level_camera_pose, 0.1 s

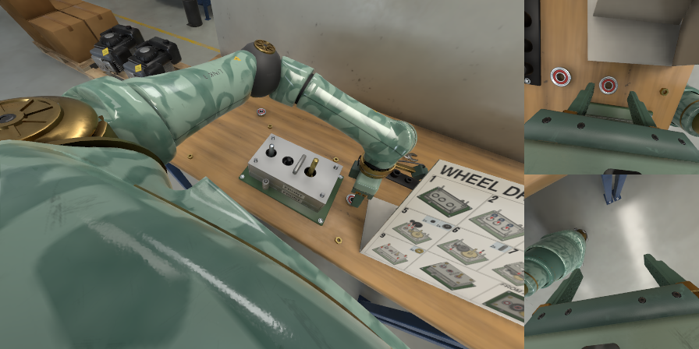R 445 409 -355, 1 100 -1, 77 -1 -64, 110. L 284 469 204, 16 98 -12, -56 -1 -83, 60. Base. Head 40 60. Camera 538, 0 87 50, 100 0 0
R611602161501600499577499436110 L571617301516598488444499417060 B500500500 E500500

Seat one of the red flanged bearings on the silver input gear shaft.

L571620301518598489446500416060
